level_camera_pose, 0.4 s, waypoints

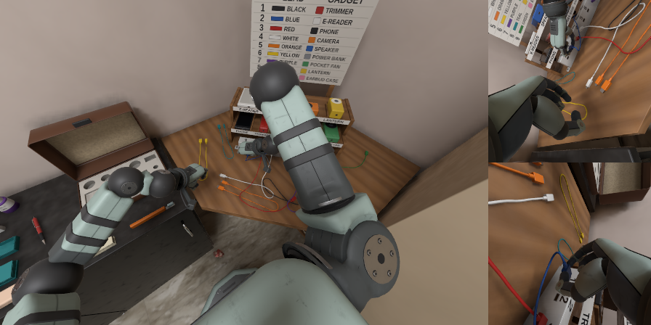R 17 576 503, 11 86 49, -98 0 20, 6, tips 14 26 91, 15 50 92, 6 38 52, -9 36 47. L -162 536 333, -7 98 17, -50 12 -86, 11, tips 14 -22 91, 14 -56 92, 6 -36 62, -9 -34 55. Base. Head -35 52. Camera 1437, 0 78 62, 100 0 0
R504644376511586549402500520006t500500500i500500500m500500500r500500500 L459634333493598517450512414011t500500500i500500500m500500500r500500500 B500500500 E500500

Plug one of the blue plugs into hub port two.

R492632353484598514401484502000t501508497i501493496 L459634333493598517450512414012m500500499
